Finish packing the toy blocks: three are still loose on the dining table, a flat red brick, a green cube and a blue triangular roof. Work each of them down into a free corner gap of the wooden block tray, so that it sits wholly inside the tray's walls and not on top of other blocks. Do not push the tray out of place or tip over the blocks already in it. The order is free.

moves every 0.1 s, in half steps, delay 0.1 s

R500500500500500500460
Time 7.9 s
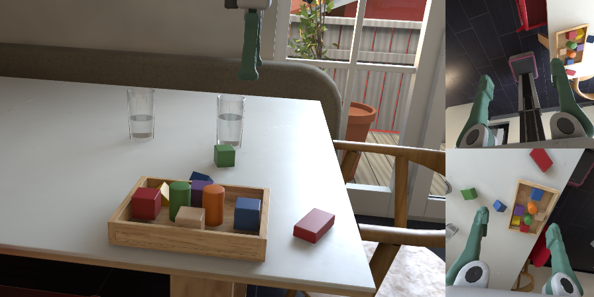C521 R513536424500600500487500401100e575482431 L449492341500600500512500599100e486454297

R501508510502490498460
R501518526506476497460
R501526536508468497500
R503528539508466497460
R503528539509464495500
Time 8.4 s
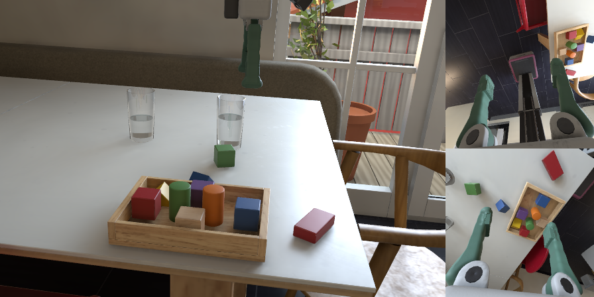C521 R513540429502600504506504400086e575488429 L449492341500600500512500599100e486454297

R501526538509464495500
R499526536509464495500
R499528536511466495500
R497528536511466495500
R498528534511464493500
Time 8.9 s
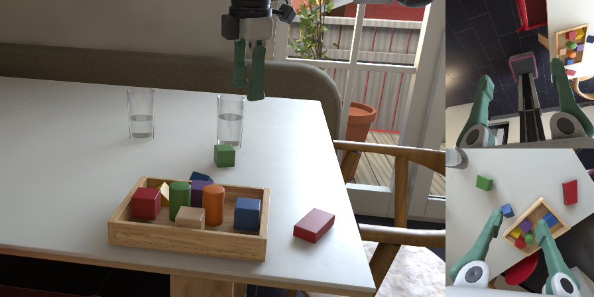C521 R513548440504599513539510408058e573497424 L449492341500600500512500599100e486454297

R498528534509464493500
R498528534509466493500
R496528534511466495500
R496528534511464493500
R494528531511464493500
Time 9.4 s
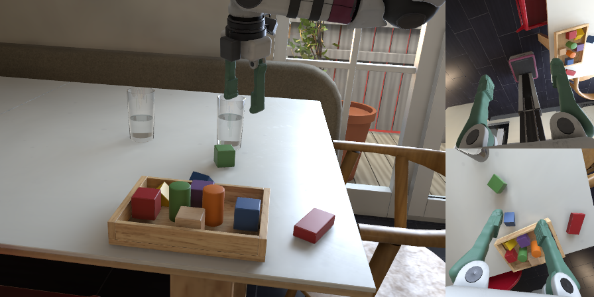C521 R513556449504597522567514427058e569505419 L449492341500600500513500599100e486454297

R494528531511466493500
R494528531511466493500
R492528531511466493500
R492528531511466493500
R492528531511466493500
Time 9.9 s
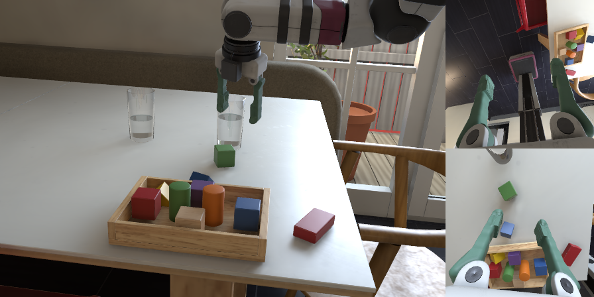C521 R511564458502595532588513454058e565510414 L449492341500600500513500599100e486454297

R490528529511466493500
R490528527511466493500
R492528529511466491500
R490528529511466491500
R488526527511466493500
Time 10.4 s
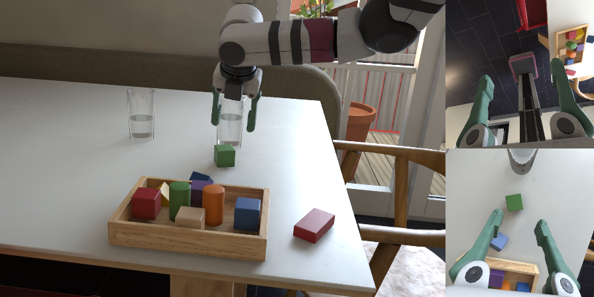C521 R509572466498591541599508486058e561513411 L449492341500600500513500599100e486454297

R490526527513466494500
R491526525513466494500
R493526523511466491500
R496518518509474493500
R497506508
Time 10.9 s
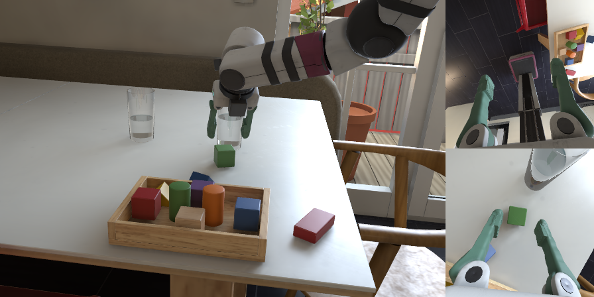C521 R506580473491587548598500518058e556515408 L449492341500600500512500599100e486454297

hold
hold
R500502500
R498516504500498502500
R495530507500496502500
R495536507
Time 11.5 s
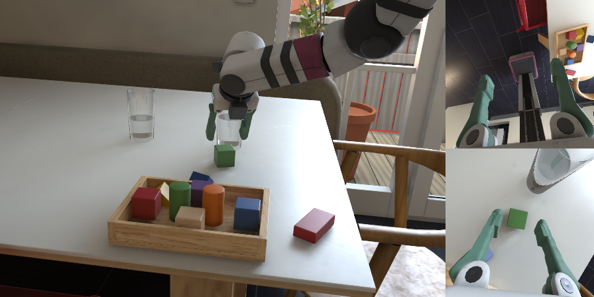C521 R506581474489587549598500521058e554515407 L449492341500600500512500599100e486454297

R497534508
R499528506
R499518504
R500508502
R500502500
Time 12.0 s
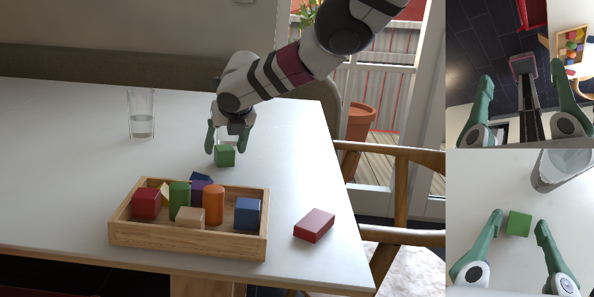C521 R505590476488587549598501522058e543513405 L449492341500600500512500599100e486454297

hold
R500500500500500500472
hold
hold
hold
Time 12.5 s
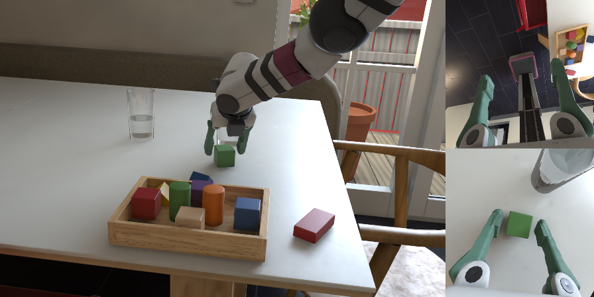C521 R505590476488587549597500522056e542513405 L449492341500600500513500599100e486454297

hold
hold
hold
hold
hold
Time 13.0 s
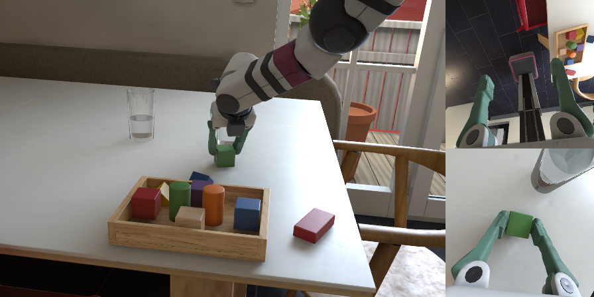C521 R505590476489587549597500522039e542513405 L449492341500600500513500599100e486454297

hold
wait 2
R502482488500502500500
R501462478502502498500
R502452456504506499500
R501450428508512499500 L502498498
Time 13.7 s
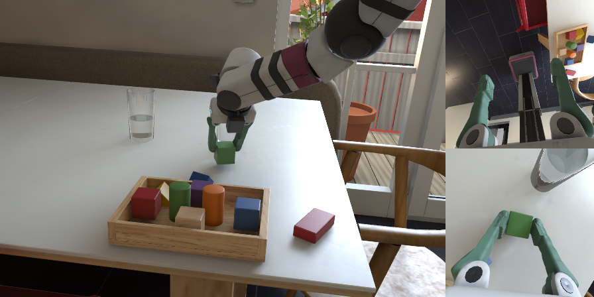C521 R505586474490586549598500521038e550515405 L449492342500600500512500599100e486454297

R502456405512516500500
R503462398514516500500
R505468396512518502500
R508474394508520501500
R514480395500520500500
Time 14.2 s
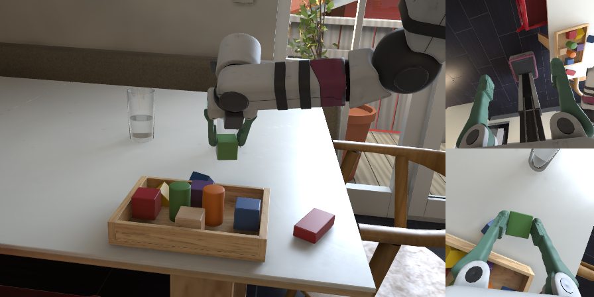C521 R506575450496581559600499508038e563525393 L449492341500600500512500599100e486454297

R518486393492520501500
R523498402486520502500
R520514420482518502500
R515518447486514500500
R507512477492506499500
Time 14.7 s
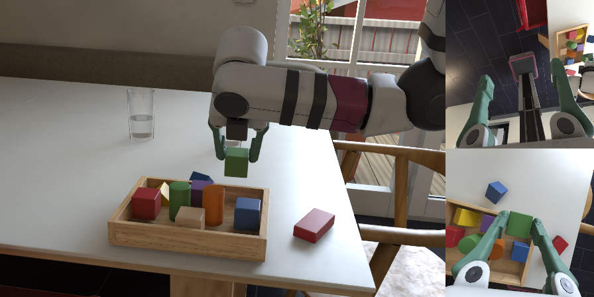C521 R511573423505585553600501490038e565530374 L449492341500600500512500599100e486454297

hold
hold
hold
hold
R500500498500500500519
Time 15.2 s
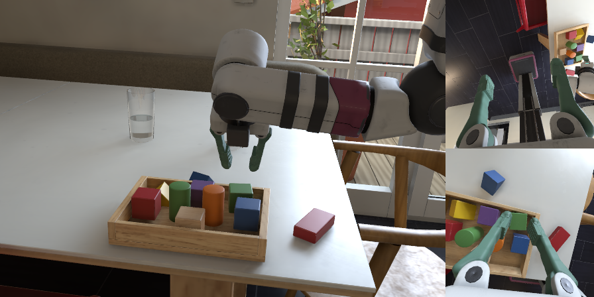C521 R511574421506587549599500487030e565531373 L449492342500600500513500599100e486454297

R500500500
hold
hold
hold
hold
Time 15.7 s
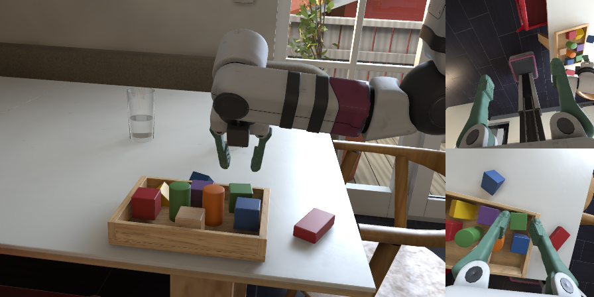C521 R511574421506587549599500487039e564531373 L449492341500600500513500599100e486454297

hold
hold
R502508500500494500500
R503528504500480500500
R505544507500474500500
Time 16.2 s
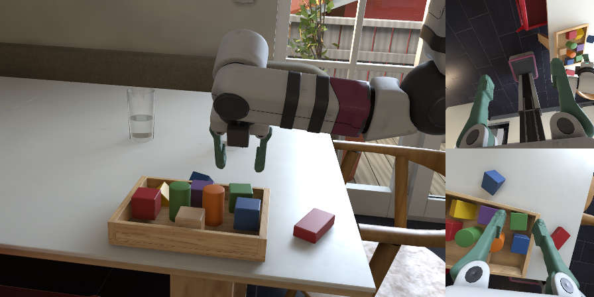C521 R511575421506587549599500489049e565531373 L449492341500600500512500599100e486454297

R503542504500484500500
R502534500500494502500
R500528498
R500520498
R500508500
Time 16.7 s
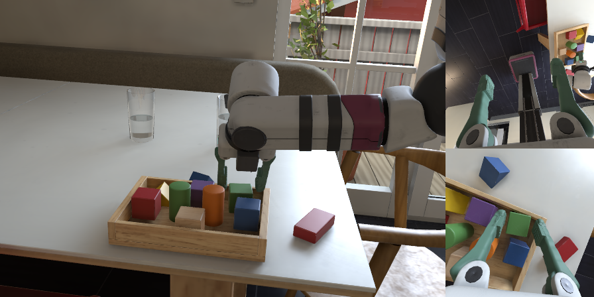C521 R512585422499587550600500502049e569531372 L449492341500600500512500599100e486454297

R500502500
hold
R500500500500500500481
hold
hold
hold
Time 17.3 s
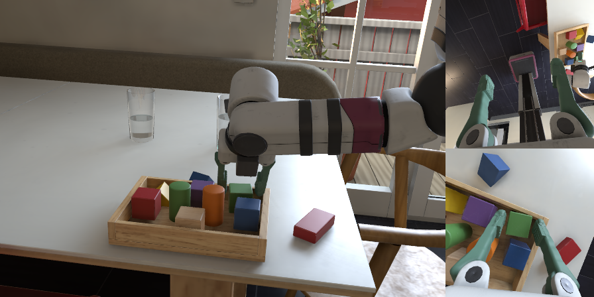C521 R512587422499587550600500502048e568531372 L449492341500600500512500599100e486454297

hold
hold
hold
hold
hold
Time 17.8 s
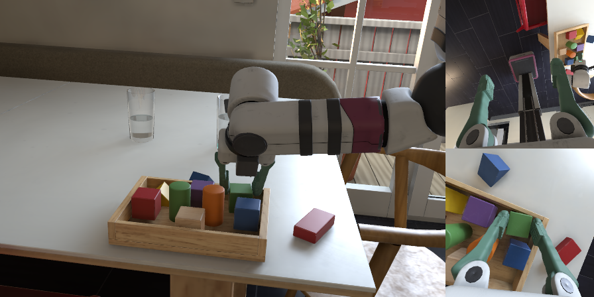C521 R512586422499587550600500502038e568531372 L449492341500600500513500599100e486454297

hold
R500492498
R498484498500502500500
R497484496500514498500
R497488496502524498500
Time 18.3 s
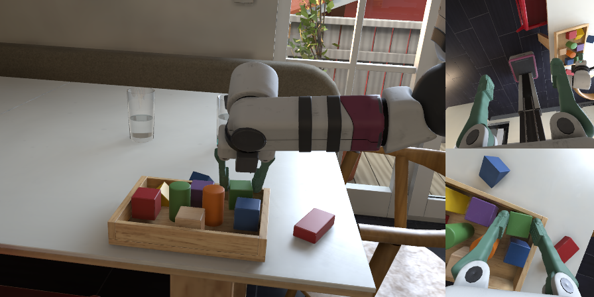C521 R512584421500587550600500500038e568531372 L449492341500600500513500599100e486454297

R497500496502520498500
R498510498500510500500
R500514500
R502514500500502500510
R502510500500500500506
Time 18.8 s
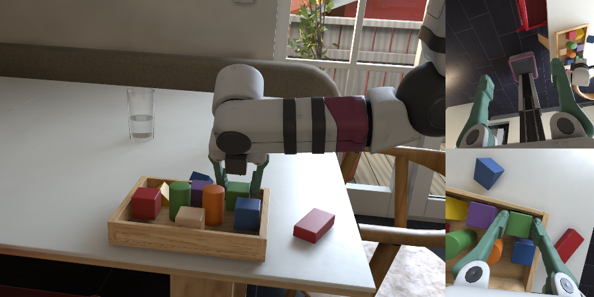C521 R511586421507586550599499488038e564531372 L449492341500600500512500599100e486454297

hold
hold
hold
hold
hold
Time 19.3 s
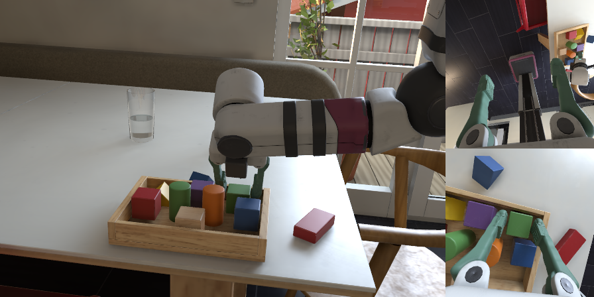C521 R511587421507586550599500488044e564531372 L449492341500600500513500599100e486454297

R500500498
hold
hold
hold
R497474506498502502500
R490452513496506501513
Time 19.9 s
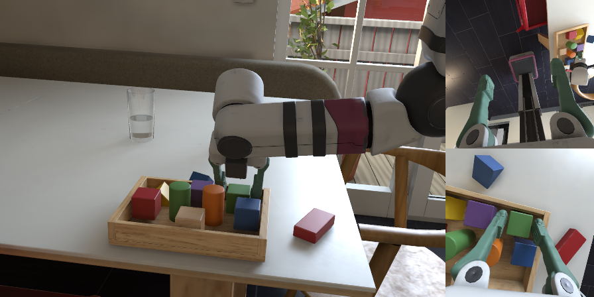C521 R511586421507587550599500487044e564531371 L449492341500600500512500599100e486454297

R476456529490514503500
R460472547481524504500
R452488556477528503500
R452500558479526505500
R457510555479526507500
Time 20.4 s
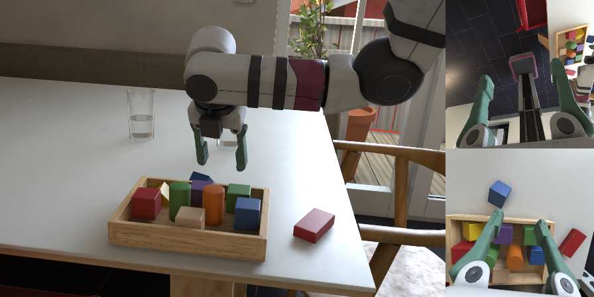C521 R502578432512593535595500470057e554526387 L449492341500600500512500599100e486454297

R462516547479526509500
R465524536480526512500
R470528526482522512500
R482518514491514507500
R494506503498504504500
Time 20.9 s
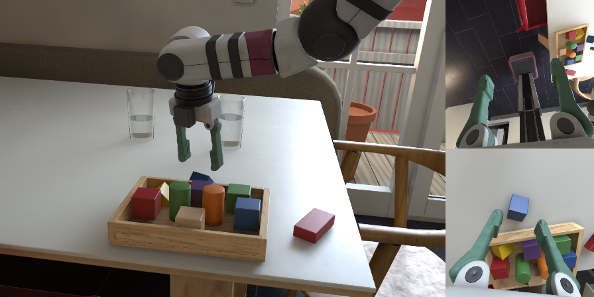C521 R493584442510598515586499449057e537515399 L449492341500600500512500599100e486454297

hold
hold
hold
hold
R500502500500502498500
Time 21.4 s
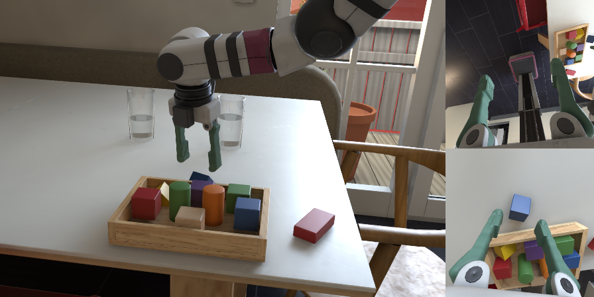C521 R493584442509599515586500448057e536514400 L449492341500600500513500599100e486454297

R500502498500504498500
hold
hold
hold
hold
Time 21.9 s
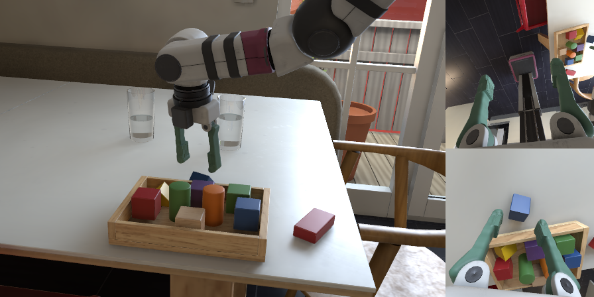C521 R493585442510598515585500447057e536514399 L449492341500600500513500599100e486454297

R500498500
R500498500500500502500
hold
hold
hold
R498498502
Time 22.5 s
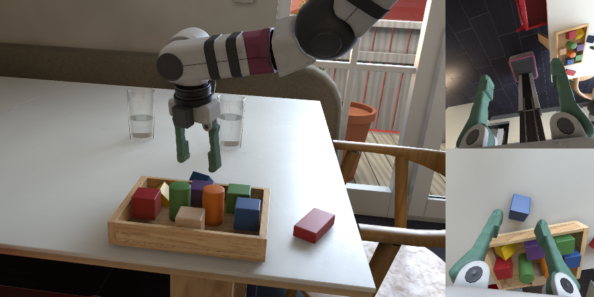C521 R493584442509599515585500447057e536514400 L449492341500600500512500599100e486454297

R498498502500498500500
hold
hold
R502500498500502498500
R502502498
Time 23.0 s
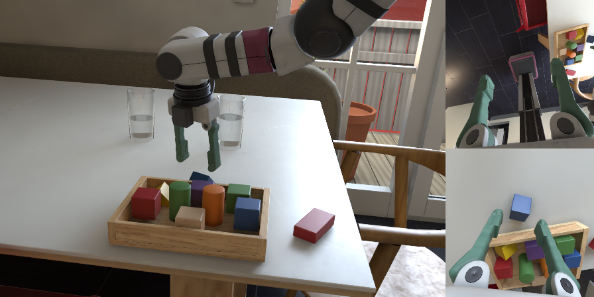C521 R493584442509599515585500447057e536514400 L449492341500600500512500599100e486454297

hold
hold
hold
R502516500
R502532502
R500538502
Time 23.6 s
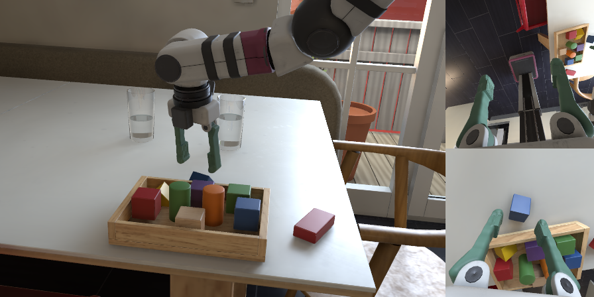C521 R493586442510598515585499447057e535514399 L449492341500600500513500599100e486454297

R500536502
R502530502
R502520502
R502510500
hold
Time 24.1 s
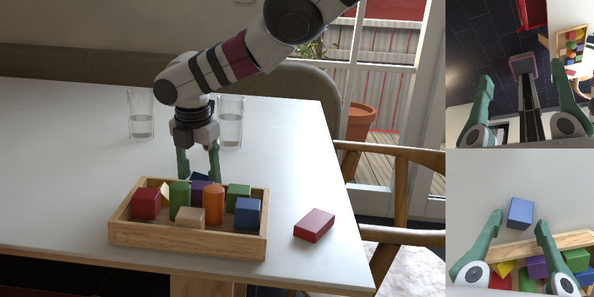C521 R493595443510598514585499447057e524509396 L449492341500600500512500599100e486454297

R500500500
R500500500502500500472
hold
R500502500500500500500
hold
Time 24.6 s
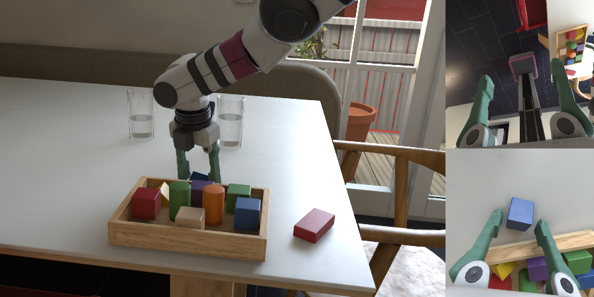C521 R493595443510598515585500447057e524509396 L449492341500600500513500599100e486454297

hold
hold
hold
hold
hold
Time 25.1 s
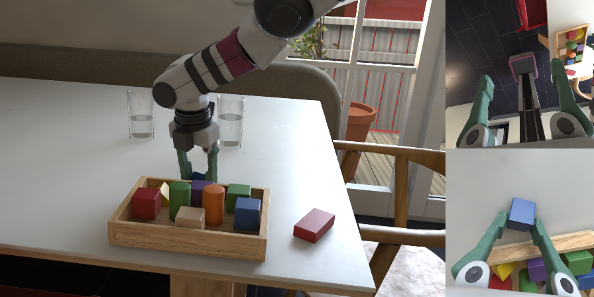C521 R493595443510598515585500447039e522508396 L449492341500600500513500599100e486454297

hold
hold
hold
R502484500500498500500
R506468501498494500500
R512462500498492498500
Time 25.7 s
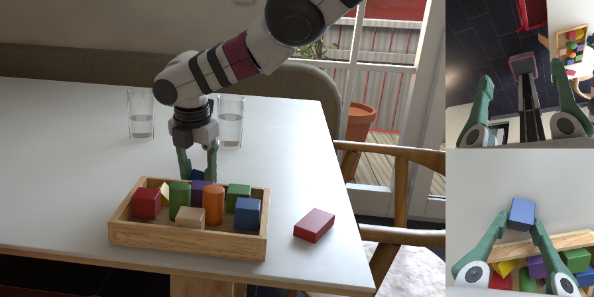C521 R493593443510598515585500448038e526510397 L449492341500600500512500599100e486454297

R523458497499482496500
R536452490497472492500
R548452472497466490500
R553452452497464490500
R553458432497466492500
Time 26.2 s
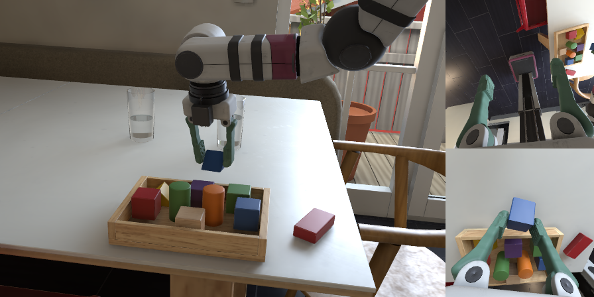C521 R502581439511598517595494469038e546518400 L449492342500600500513500599100e486454297

R551464416497470492500
R547472405495476495500
R541480398492482497500
R532494395488488502500
R522508394481494506500
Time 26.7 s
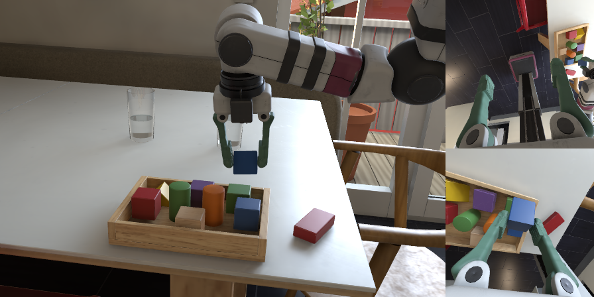C521 R514572415510598516599491492038e565526390 L449492341500600500512500599100e486454297

R504514404473500509500
R486514420466506512500
R467514443466510512500
R454512464466512512500
R464506483477508509500
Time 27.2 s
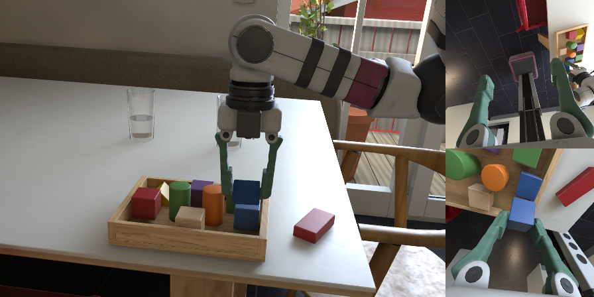C521 R511576394501599490599498490038e569529379 L449492341500600500512500599100e486454297

R485502494
hold
hold
hold
hold
